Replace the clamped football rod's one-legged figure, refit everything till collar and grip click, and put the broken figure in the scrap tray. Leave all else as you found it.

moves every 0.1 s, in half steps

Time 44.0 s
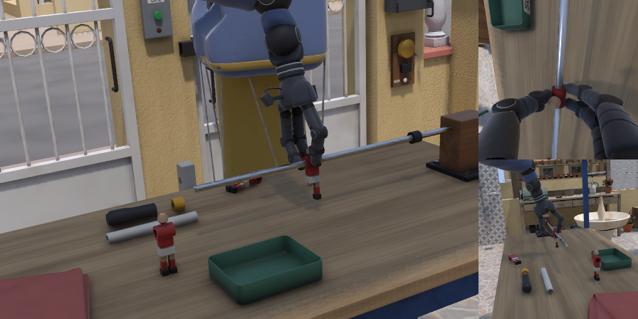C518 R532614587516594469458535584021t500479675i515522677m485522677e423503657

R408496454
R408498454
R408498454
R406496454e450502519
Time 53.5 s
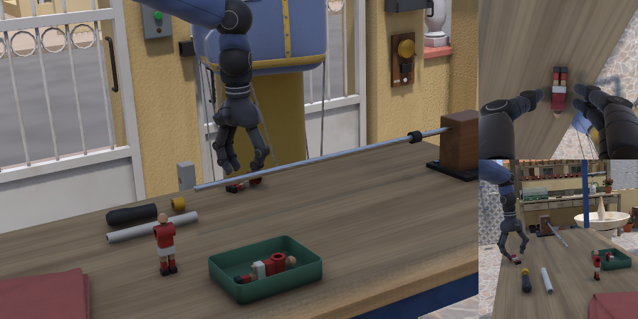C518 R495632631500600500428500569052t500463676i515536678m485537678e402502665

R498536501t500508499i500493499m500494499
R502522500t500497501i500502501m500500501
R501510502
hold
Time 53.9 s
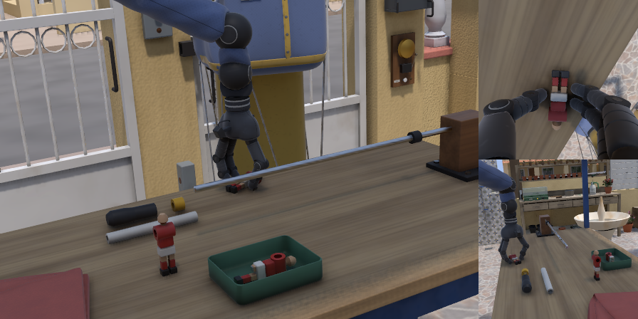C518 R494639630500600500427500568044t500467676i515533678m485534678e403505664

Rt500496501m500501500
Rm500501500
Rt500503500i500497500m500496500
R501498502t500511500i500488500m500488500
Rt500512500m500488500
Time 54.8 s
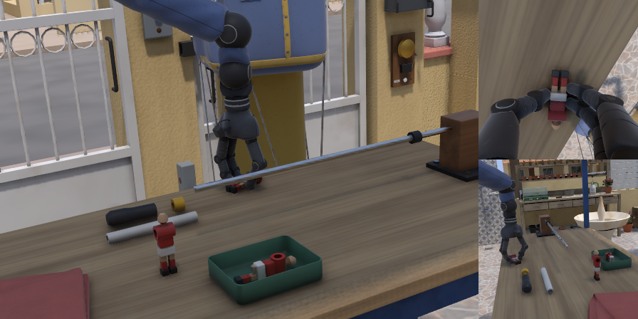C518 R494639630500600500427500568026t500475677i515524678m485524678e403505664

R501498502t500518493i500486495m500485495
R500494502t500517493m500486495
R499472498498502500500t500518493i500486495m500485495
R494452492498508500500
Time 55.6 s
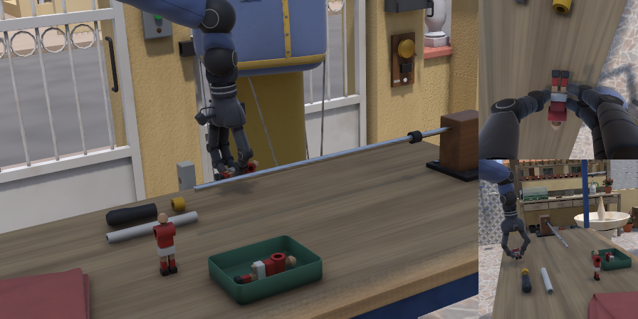C518 R487629622505600498446505584023t500477676i515522677m485522678e395503668

R447480434496554489500e446512529
R442478429496558489500e448514529
R441478427497560487500e450516529
R443478427495560487500
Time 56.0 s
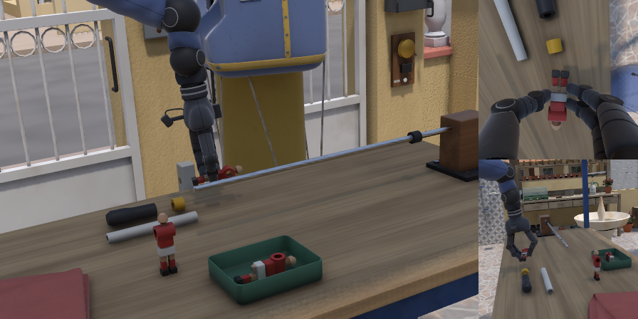C518 R475625606513599492489510599023t500477676i515522677m485522678e384505675

R443476427494560488500
R441476427494560488500
R443476427495560487500
R444480432495560487500e476516517
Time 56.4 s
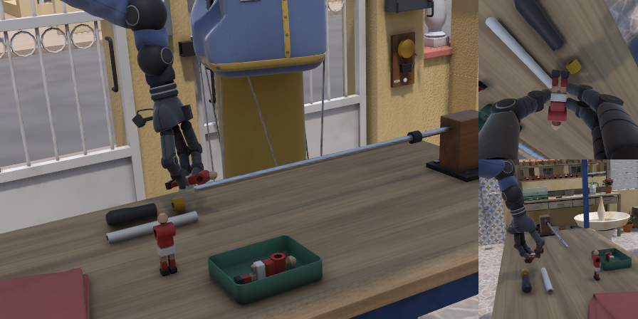C518 R462621589517597482535511593023t500477676i515522677m485522678e375509680

R451480435494558488500
R464482442494554490500
R481484440496552489500
R496486436497550487500
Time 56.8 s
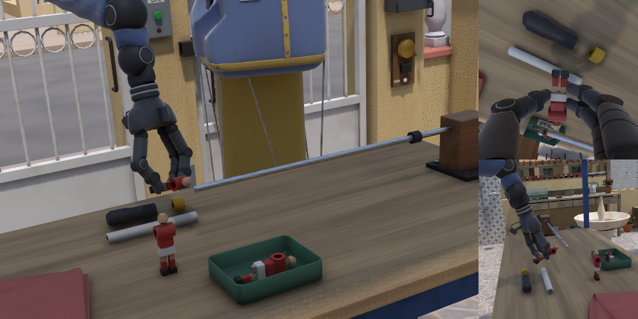C518 R454618575516595473571508570023t500477676i515522677m485522678e374511681

R517492434497546485500
R532494440497542485500e535520473
R530496458496532489500e530512478
R522496474497522493500e520510486
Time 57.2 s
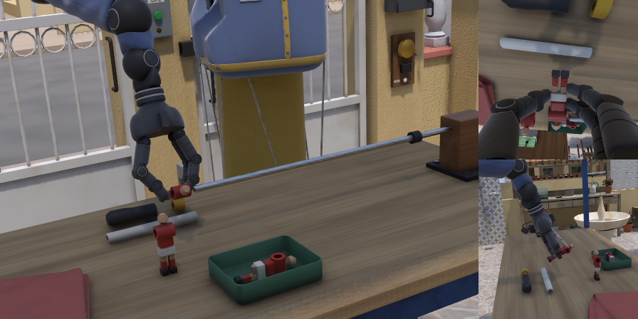C518 R459617563517593468587501549023t500477676i515522677m485522678e380514676

R512494491e512512491
R506494499498502500500
hold
hold
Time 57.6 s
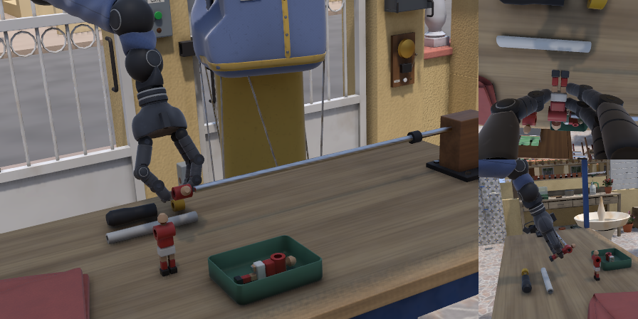C518 R460617562517593466589500545023t500477676i515522677m485522678e381515676

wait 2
R503496503
R507498506500498498500
R509498506500496498500
R509496506
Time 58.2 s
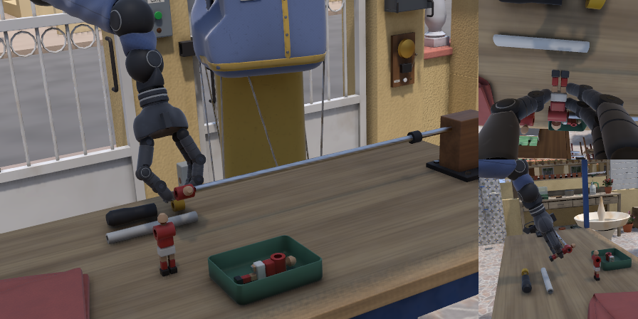C518 R461617562519593467589499546023t500477676i515522677m485522678e381516676

R511496507
R511496507
R511496507
R510496509
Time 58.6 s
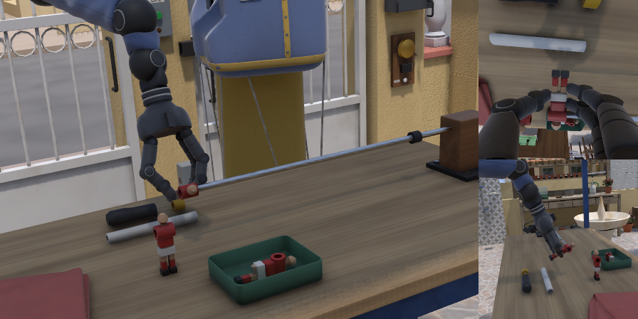C518 R463617563519592467588499547023t500477676i515522677m485522678e381516675

hold
hold
R501496502
hold
hold
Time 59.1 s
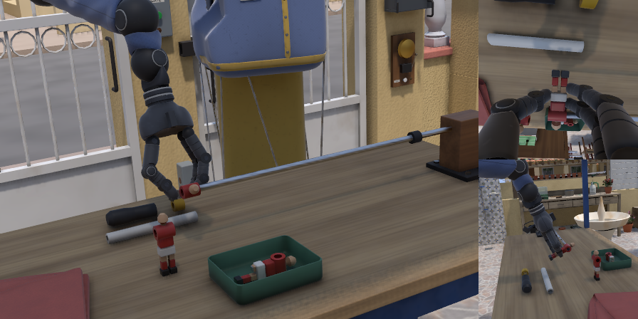C518 R464617564519593467588499547023t500477676i515522677m485522678e381516675

R524496514
R544496524
R549496526
R540496522
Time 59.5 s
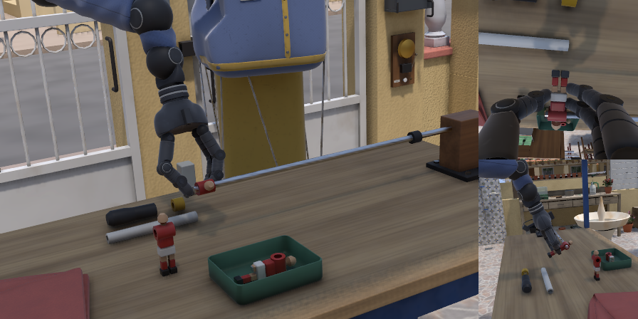C518 R471617567519592467588499547023t500477676i515522677m485522678e383516674

R524496514
hold
hold
hold
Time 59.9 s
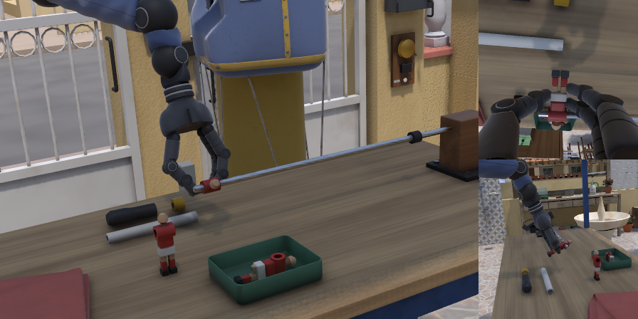C518 R474617569519592467588499547023t500477676i515522677m485522678e384516674

Rt500509497i500493498m500492498
R501494502t500501500i500499500m500499500
Rt500498500i500501500m500501500
Rt500497500i500503500m500503500
Rt500497500i500504500m500504500
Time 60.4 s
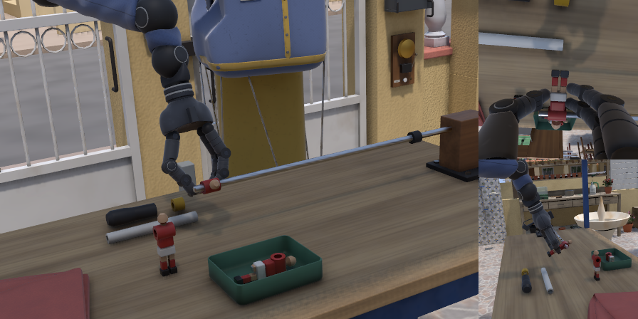C518 R474617569519592467588499547029t500474676i515525678m485525678e384516674

R499496506t500492500i500508500m500509500
R487490522501490506500t500489500i500511500m500511500e490486508
R475484537502478511500
R473488535502468511500i500506500m500506500
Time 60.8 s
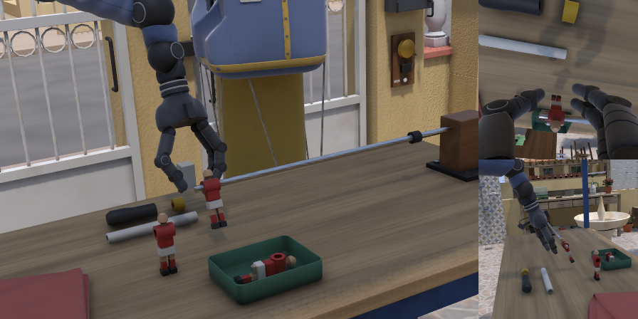C518 R470615574518593469583503556049t500463676i515535678m485535678e381513676

R478498524504460511500t500498500
R485506511505456513500
R491504504503456513500
R493504504504456511500
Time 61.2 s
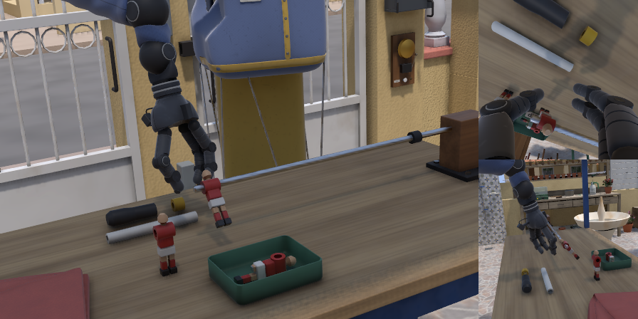C518 R467617576518596478559508580052t500462676i515536678m485537678e381511675

R490504506506456512500e524484485
R488504506506456512500e529484482
R488506506504456511500e531484482
R487512505503452513500e536490479
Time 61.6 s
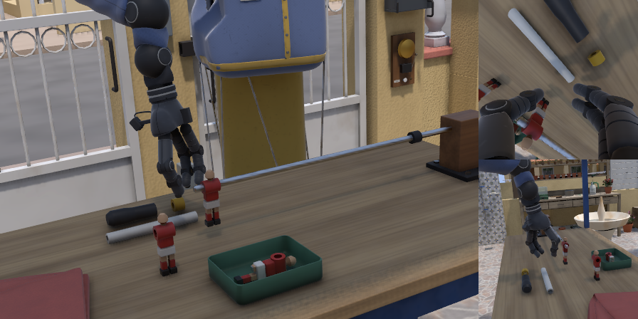C518 R464619577516598486532508594052t500462676i515536678m485537678e386506673

R485514503505448515500e540488478
R485514503505444515500
R485516505505442515500
R484516507505442515500
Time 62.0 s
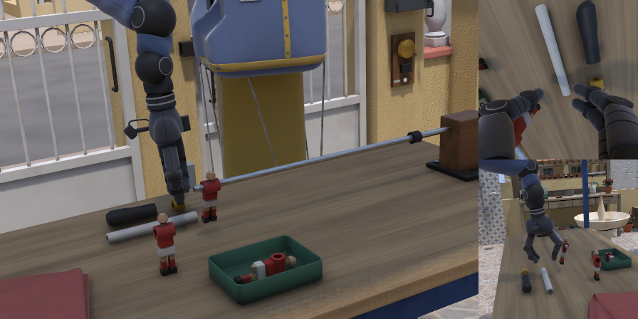C518 R460623577509599495489506599052t500462676i515536678m485537678e395503668

R484516507505446515500
R487510503503456513500
R493506503502470509500
R497502503501484504500
